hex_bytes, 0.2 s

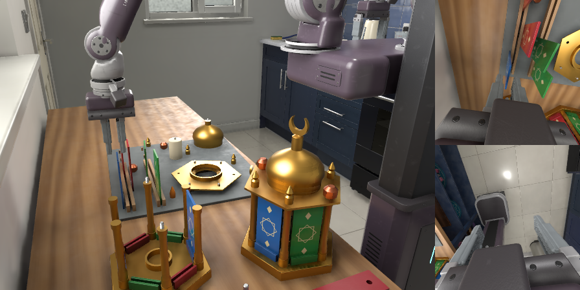R 506 136 1222, 0 100 0, 92 0 39, 94. L -228 308 723, 0 100 0, 96 0 30, 18. Base. Camera 464, 0 39 92, 100 0 0

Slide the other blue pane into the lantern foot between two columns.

800800800800800800000802805841800800800CE9800800800
